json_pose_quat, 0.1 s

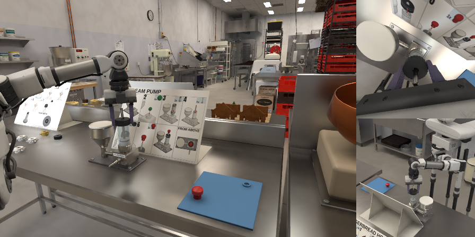R 701 216 173, 0 0 -100, 84 -54 0, 55. Camera 219 -473 405, 73 63 -27, 65 -76 -3
{"arm": {"position": [0.701, 0.216, 0.173], "rotation": [0.002, -0.878, -0.478, 0.000], "gripper": 0.055}}

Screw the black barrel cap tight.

{"arm": {"position": [0.702, 0.216, 0.173], "rotation": [-0.001, -0.971, -0.239, 0.003], "gripper": 0.050}}
